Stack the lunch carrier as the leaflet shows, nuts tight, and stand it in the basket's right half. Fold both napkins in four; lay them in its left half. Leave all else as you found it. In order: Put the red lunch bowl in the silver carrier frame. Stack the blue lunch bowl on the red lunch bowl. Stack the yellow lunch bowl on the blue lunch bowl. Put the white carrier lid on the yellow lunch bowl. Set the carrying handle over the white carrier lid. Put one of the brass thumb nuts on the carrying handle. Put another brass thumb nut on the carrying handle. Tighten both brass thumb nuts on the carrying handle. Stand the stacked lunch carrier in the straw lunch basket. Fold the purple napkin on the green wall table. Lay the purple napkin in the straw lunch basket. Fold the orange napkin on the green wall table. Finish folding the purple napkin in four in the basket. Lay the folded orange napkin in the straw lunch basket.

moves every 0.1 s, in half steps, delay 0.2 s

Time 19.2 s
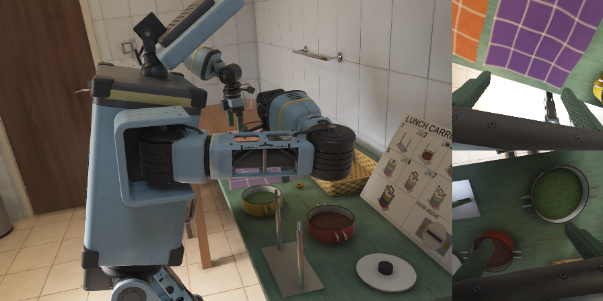C521 R524619495501600500471501596110e545573421 L497612589499600500529500404110e431527615

hold
R500490500500500498500 L500490500500500498500
R500470500501500496500e488480498 L500470500501500496500e488482498
R500452500e475460494 L498452500e487458490
R500450500502500498500e467446491 L500450502e493444483
R498474500500500502500e467462491 L498472500e505454483
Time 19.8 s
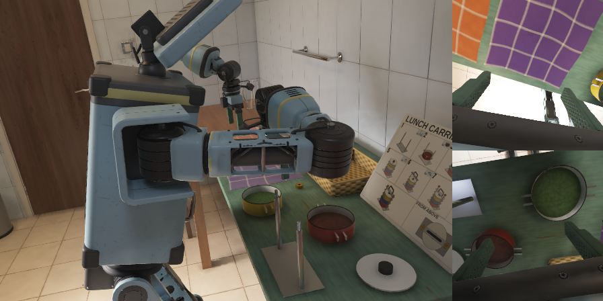C521 R525612495503600500471501596110e542568421 L497605589502600501529500404110e428522615

R502494500499500504500e476486496 L500492500499500504500e510474487
R502508500499500504500e488504498 L502506500499500504500e511494496
L500512502
R500498500500500500500
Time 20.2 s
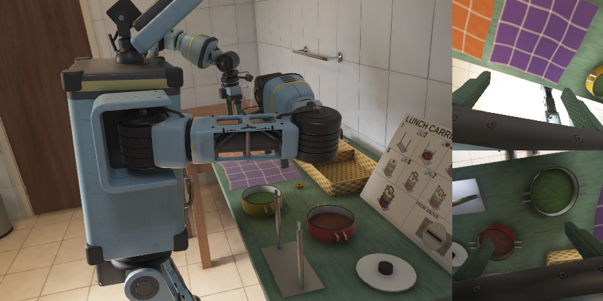C521 R524610495501600500471500596110e537563420 L497602588499600500528500404110e430516612

hold
hold
hold
R498498502500500502500
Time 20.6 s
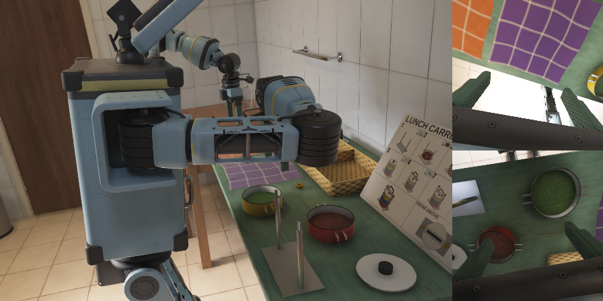C521 R524610495501600500471500596110e537564420 L497602589499600500529500404110e429516612

R493498503501502504500
R487500504503502507500e500498498
R483502505504504511500e500494498
R479500507504506515500e500494498
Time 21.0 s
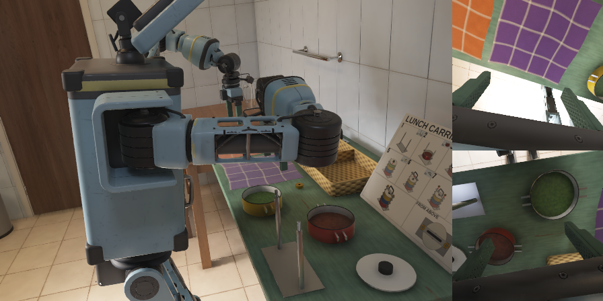C521 R523610496498600501472499596110e537564420 L497602589499600500529500404110e429516612

R474498510505506517500e500496498
R468498513505508519500e500496498
R462496512507510523500e501496496
R459492516508512528500e501494494
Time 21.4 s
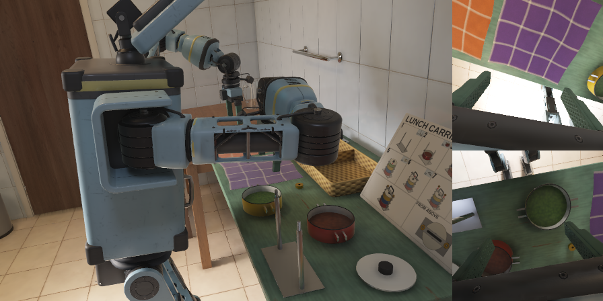C521 R517610498485599504477492597110e537563419 L497602589499600500529500404110e429516612

R457490518507516531500e501494494
R455484519507518533500e501494494
R452478523506520537500e501494494
R453472527506524539500e501492494
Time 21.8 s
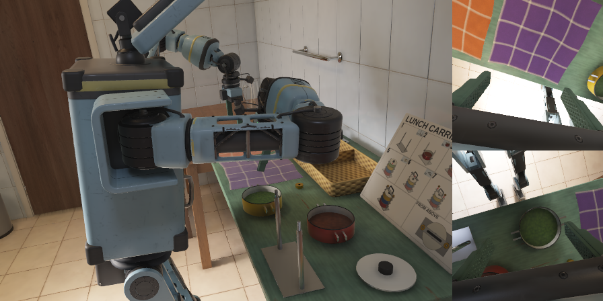C521 R507607501464592512491483598110e537561418 L497602589499600500529500404110e429516612

R455464529506526541500e499492492
R459458532505530545500e499492492
R466454537503534547500e499492492
R474448540503536549500e501494492
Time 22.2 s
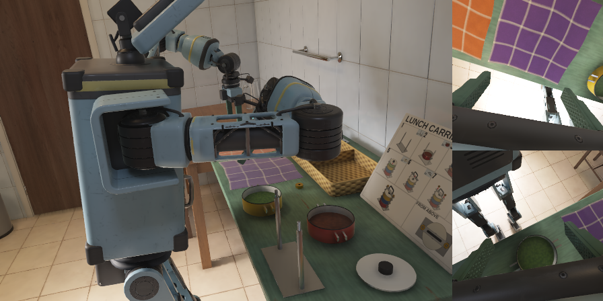C521 R497600508441576525517481597110e537559417 L497602589499600500529500404110e429516612

R483442546500540551500e500492490
R495438548498544554500e500492490
R510436550497546556500e500490490
R524440552495548556500e500492490
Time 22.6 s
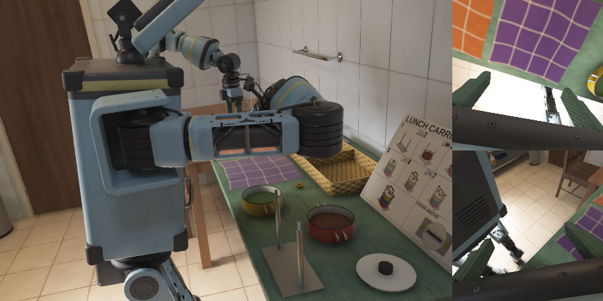C521 R493588517427551545550495586110e537557415 L497602589499600500529500404110e429516612

R540440553491552557500e500490490
R555446551489552559500e500490490
R569456549489554559500e500492490
R584464545487556561500e500492488
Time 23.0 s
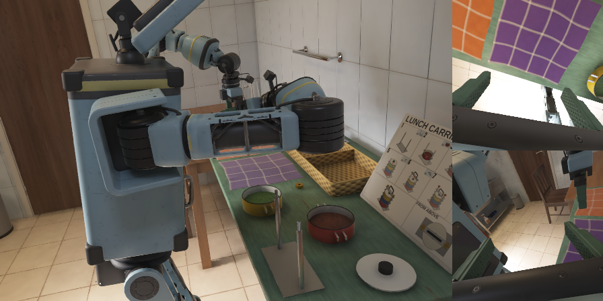C521 R501575529433524571574529561110e537555413 L497602589499600500529500404110e429516612

R597476537484558562500e498492488
R607490529482558562500e498492488
R610502519481558560500e498488488
R614520507478558561500e500490490
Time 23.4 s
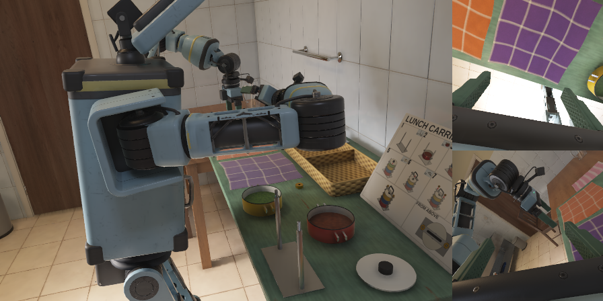C521 R521569538462509592569569522110e537553411 L497602589499600500529500404110e429516612

R612532495478558561500e498492488
R612544483477558559500
R614552471475560557500
R618564457473564555500
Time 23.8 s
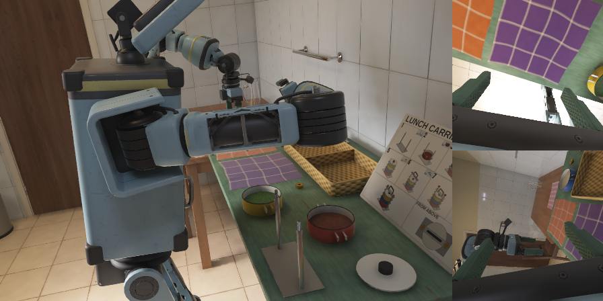C521 R546576538499518598531593483110e537550409 L497602589499600500529500404110e429516612

R618568445472564548500e499494496
R605568433471562542500e501496496
R589568423470558540500e500496498
R572566416470556540500e500494498
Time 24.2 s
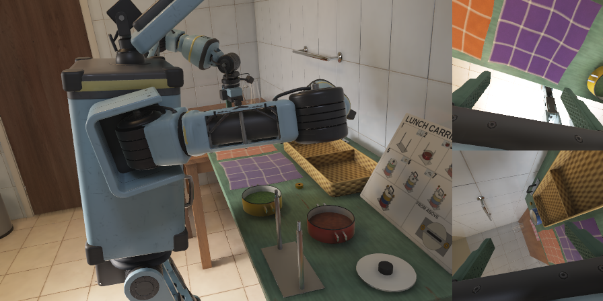C521 R571591527533544583481590460110e536549407 L497602589499600500529500404110e429516612

R552560413472552540500e498492500
R534560412472548540500
R521552414474544538500
R507548418474540536500
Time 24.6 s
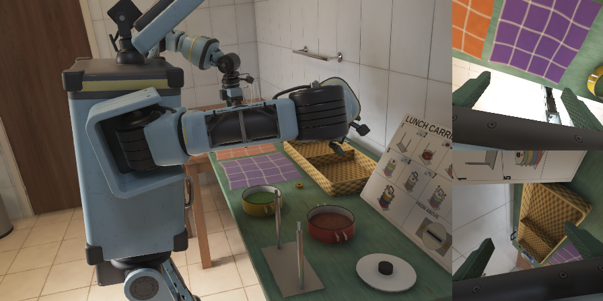C521 R584604508543572555440568458110e536547407 L497602589499600500529500404110e429516612

R495538424476536535500
R489530429477534533500 L500500500
R481524436479530533500
R476518444481526531500
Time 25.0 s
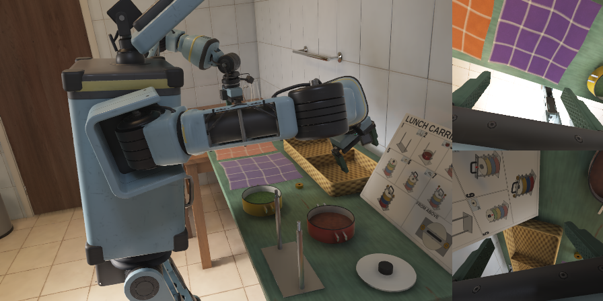C521 R584613491533590528414541469110e536547406 L497602589499600500529500404110e429516612

R475512450484522528500
R474510456484520526500
R476506462486516522500e500492502
R477502468489514521500
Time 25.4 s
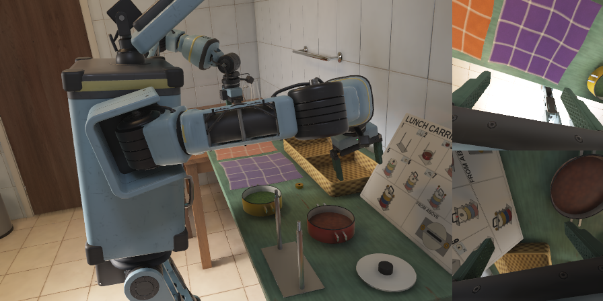C521 R579617479516598511403518482110e536546406 L497602589499600500529500404110e429516612

R480500475491512517500
R483500479492508513500
R488500484494506511500
R491498491495504507500
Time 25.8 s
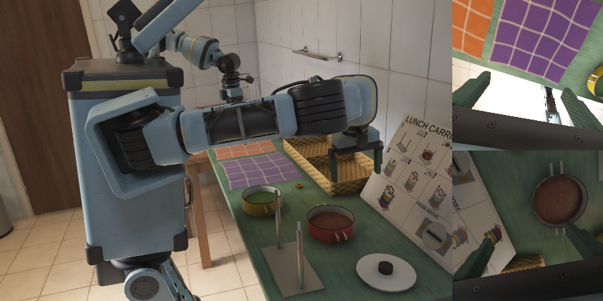C521 R575617473504600502401504490110e536545406 L497602589499600500529500404110e429516612

R495498495497502504500
hold
hold
hold
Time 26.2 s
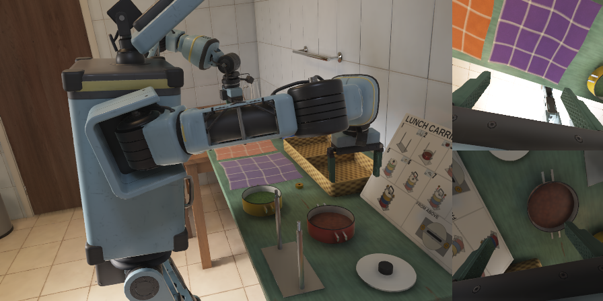C521 R574617472500600500400500492110e536545406 L497602589499600500529500404110e429516612

R500522500500500500478
R500548500500500500460
R500570500500500500460e504530511
R502578500500500500460e504532513
R502568498500500500461
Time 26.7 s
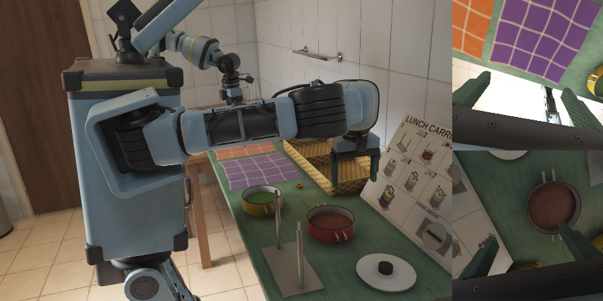C521 R573624472500600500400500492080e536550407 L497602589499600500529500404110e429516612

R500550500
R500522500
hold
hold
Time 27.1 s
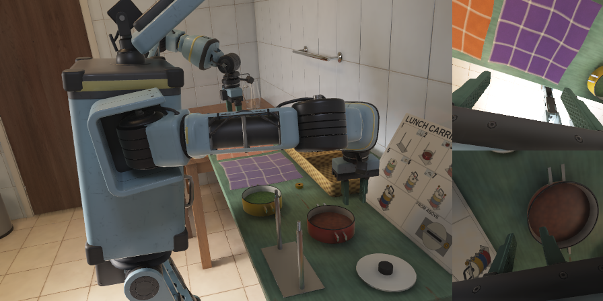C521 R574637472500600500400500492034e537555409 L497602589499600500529500404110e429516612

R497520504498500500500
R497540506
R497546506
R502538502
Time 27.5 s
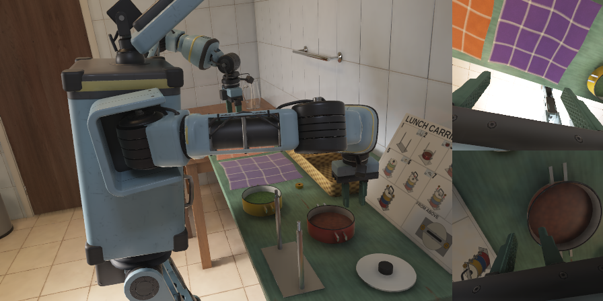C521 R573640472500600499400500491034e537558410 L497602589499600500529500404110e429516612

R500536500
R500532500
R500518500
hold
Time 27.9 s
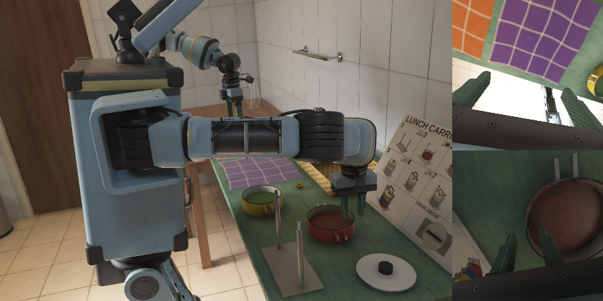C521 R573648473500600499400500492034e537563412 L497602589499600500529500404110e429516612

R500500500
R500502500500500500466
hold
hold
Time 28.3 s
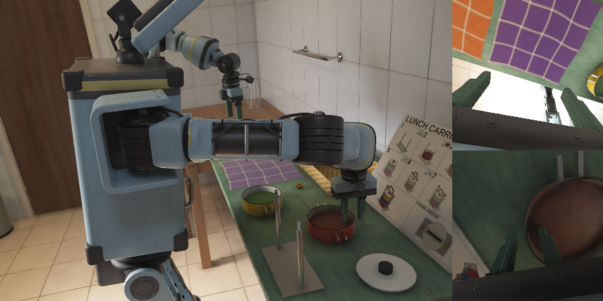C521 R573650473500600499400500492034e537563412 L497602589499600500529500404110e429516612

hold
hold
hold
hold
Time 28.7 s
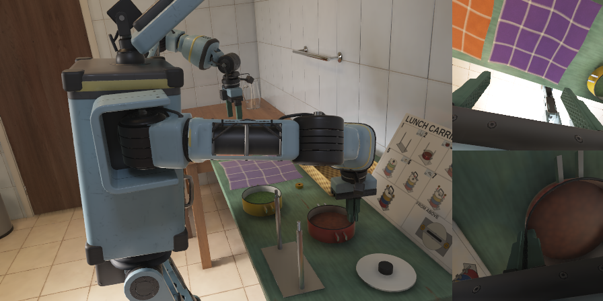C521 R573650473500600499400500491003e537563412 L497602589499600500529500404110e429516612

hold
R500480500e502482498
R500460500
R498438498
R492426497
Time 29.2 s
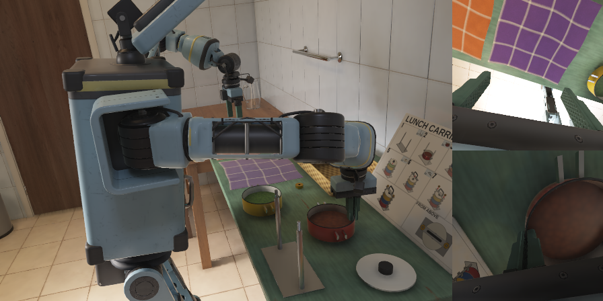C521 R573646473501600500400501491003e537560411 L497602589499600500529500404110e429517612

R485414490500498500500
R481408481e492444462
R477406476500496502500e488444462
R475404478e485450463
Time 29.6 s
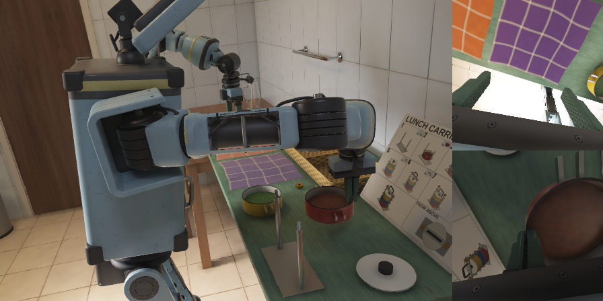C521 R571628470502600500400501491003e536550404 L497602589499600500529500404110e429517612

R475404478500496502500e483452463
R473406476e483456463
R466414469500496502500e478460456
R458424459500496502500e473466449
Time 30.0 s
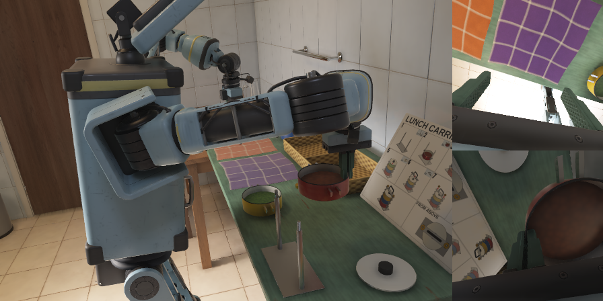C521 R565608465501600499401501488003e533539396 L497602589499600500529500404110e429517612

R445442447500496502500e467476436
R437468438500496502500e463490427
R432492431500496502500e459502423
R432504431e455510422
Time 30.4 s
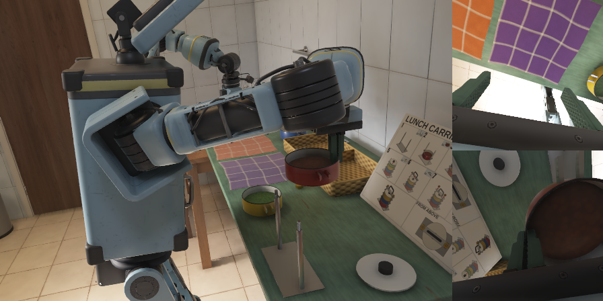C521 R554595454501600499401501485003e526534382 L497602589499600500529500404110e429516612

R430516430499498504500e453518424
R431514433500496502500
R433514435
R440512440500498502500
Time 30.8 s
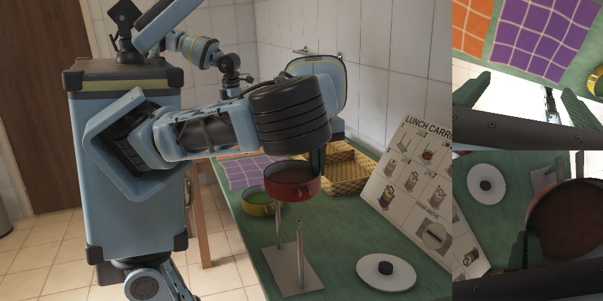C521 R539597438501600500402501482003e515538365 L497602589499600500529500404110e429517612

R456510457499498504500
R472506473
R486502488
hold
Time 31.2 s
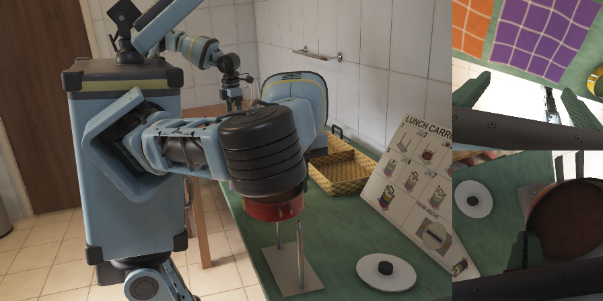C521 R529600428501600500402501481003e506543355 L497602588499600500529500404110e429517612

R500498500
hold
R502500502
R514500514
R530502531
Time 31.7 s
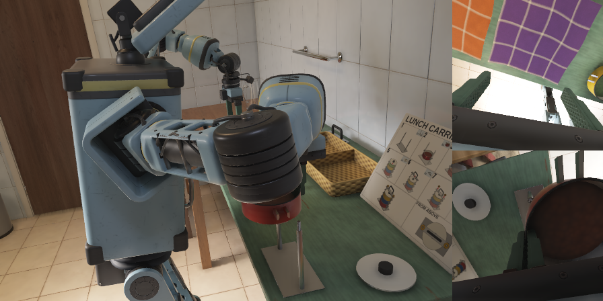C521 R529600428501600500402501481003e505543354 L497602589499600500529500404110e429516612

R544504545
R547506550e547478552
R533520535
R512534512
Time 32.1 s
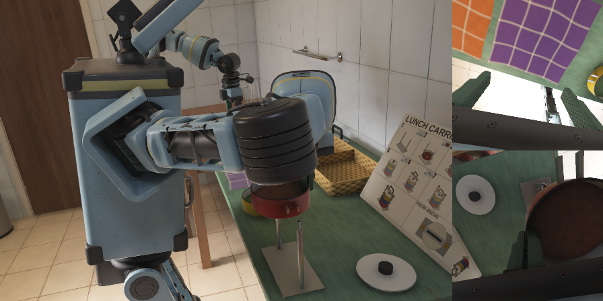C521 R537601437500600500402500481003e514540363 L497602589499600500529500404110e429516612

R502544500
R498544498
R498544500
R500544500
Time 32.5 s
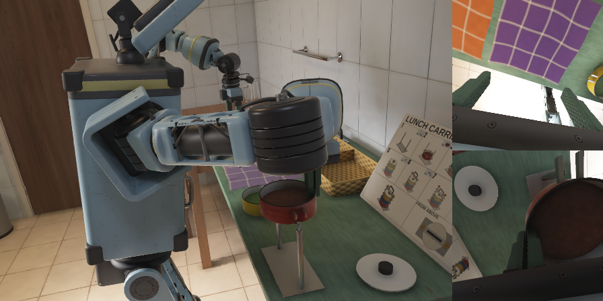C521 R539610438501600500402500481003e517543365 L497602588499600500529500404110e429516612

R500548500
R500552500498500502500e511514510
R500558498e511514510
R500562498e511520510
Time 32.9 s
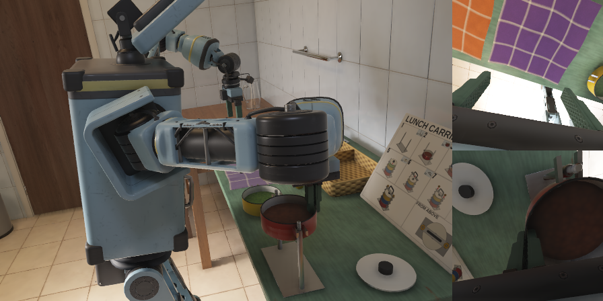C521 R539621438500600500402500480004e518547367 L497602589499600500529500404110e429516612

R500566500e511524510
R500564500e512526512
R500562500e510524512
R500562498e512524514
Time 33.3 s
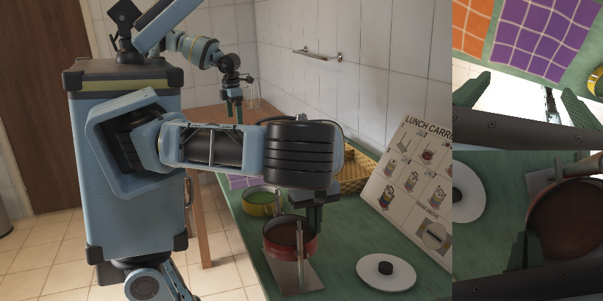C521 R539636439500600499402500480004e521552369 L497602589499600500529500404110e429516612

R500544500500500500500
R498534500
R500522500
R500518500
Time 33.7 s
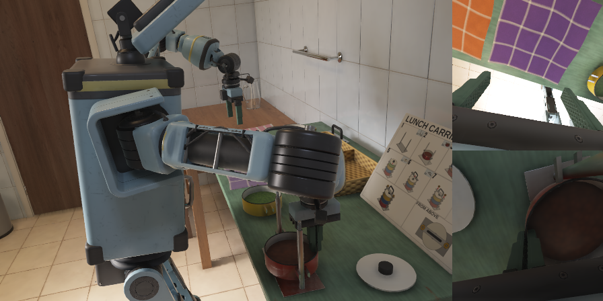C521 R539647438501600499402500481003e523556372 L497602589499600500529500404110e429517612

hold
hold
hold
hold
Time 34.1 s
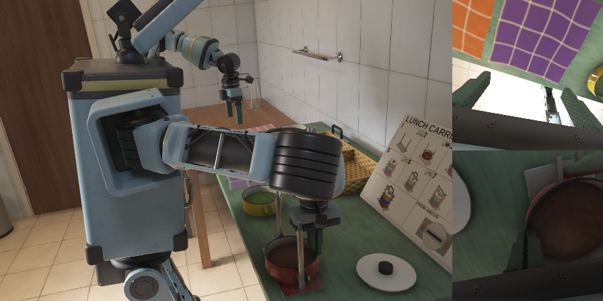C521 R539649438500600498402500480003e524557373 L497602589499600500529500404110e429516612

R500498500500500502500
hold
hold
R500498500500500500500
R500500500500500498523
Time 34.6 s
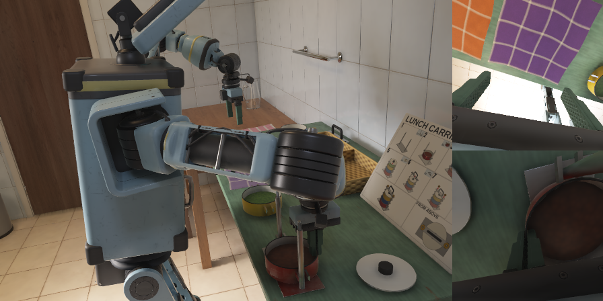C521 R539649438500600498402499480003e524557373 L497602589499600500529500404110e429517612

R500500500500500500500
hold
hold
R500494500
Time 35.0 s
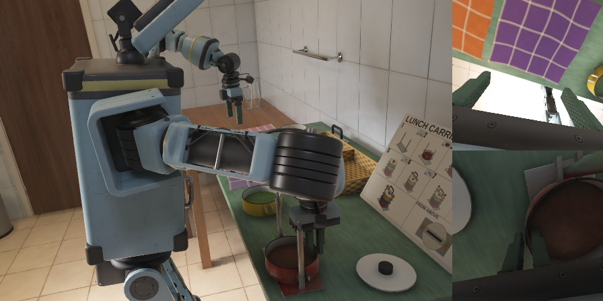C521 R539649438500600498402500480026e524557373 L497602589499600500529500404110e429517612

R498478500502500500500
R498458498
R498438498
R498422500
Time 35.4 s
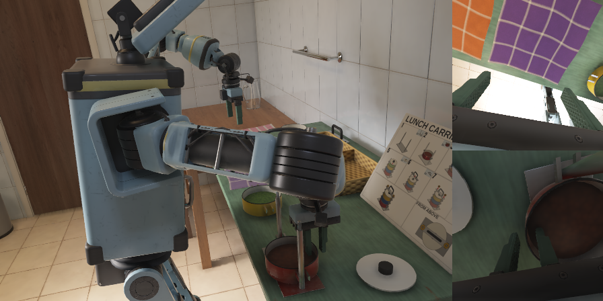C521 R539645438500600499402500480026e522555371 L497602589499600500529500404110e429517612

R498416500500500500500e484462483
R498416500e484462483
R500414500e486466488
R500416500500500502508e487470490
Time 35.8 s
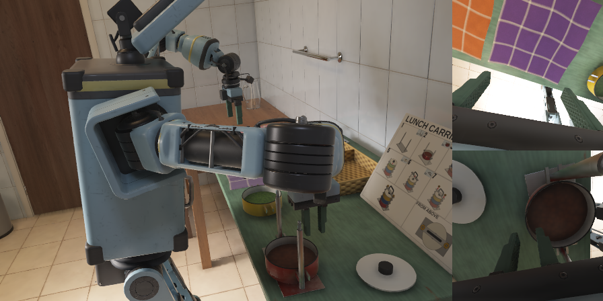C521 R539628438501600499402501481026e519548367 L497602589499600500529500404110e429516612

R500412500e487468490
R504432513500502500500
R521478546500504500500
R537518575500506500500
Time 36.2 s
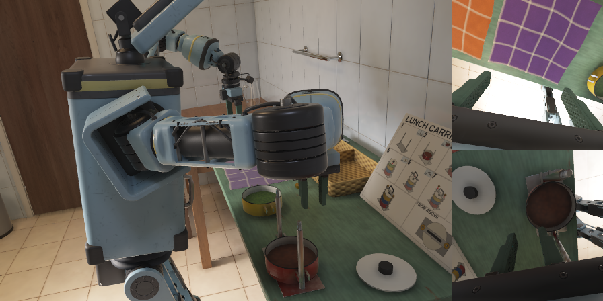C521 R539610438501600499402500481034e517542366 L497602589499600500529500404110e430517612

R541538585500506500500
R541540585502506500500
R540542583502506500500e543510588
R540542583502506498500
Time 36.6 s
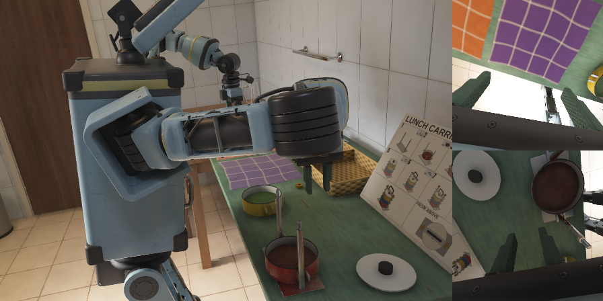C521 R546613454500600499401500485034e528542383 L497602589499600500529500404110e429517612

R542540583502506498500
R542542583500506500500
R541542585500506500500
R540542585502506498500
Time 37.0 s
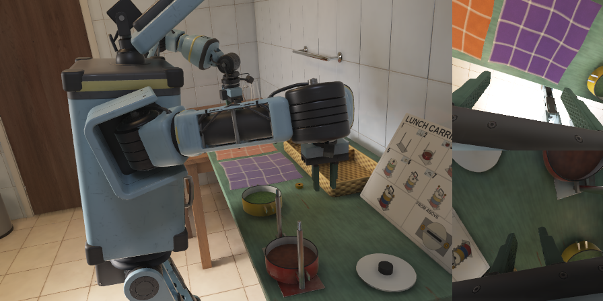C521 R555622472500600500401500490034e535547403 L497602589499600500529500404110e429516612

R540542583502506498500e508530592
R540540581502506498500
R537536575502506498500
R531532561
